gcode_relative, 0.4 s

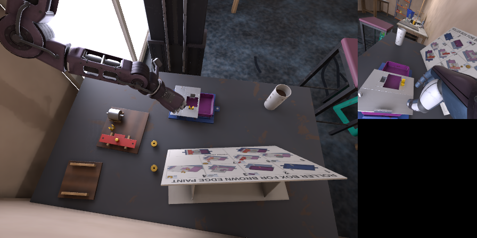R 246 49 106, -25 8 -96, 38 93 -2, 19, tips 12 17 105, 12 62 105, 5 36 62, -8 34 56, -18 33 50. Base. Camera 575 107 694, -41 -7 -91, -14 99 -1

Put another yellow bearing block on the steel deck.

G91 G1 X13.9 Y-32.1 Z3.0 A4.1 B8.2 C-12.7 S18.4
